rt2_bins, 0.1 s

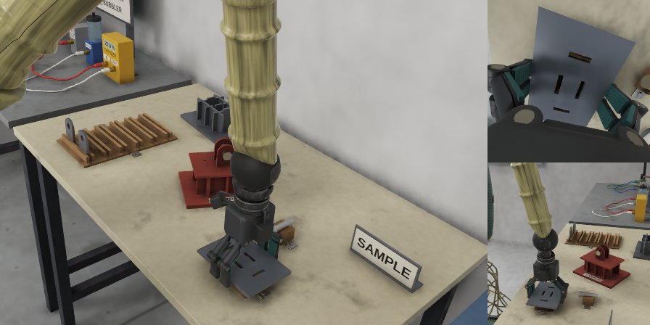R 407 -575 29, 0 0 -100, 92 -39 0, 110. Base. Camera -286 -851 708, 79 34 -51, 44 -90 8

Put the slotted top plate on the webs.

0 128 128 135 128 128 128 28 128 128 128
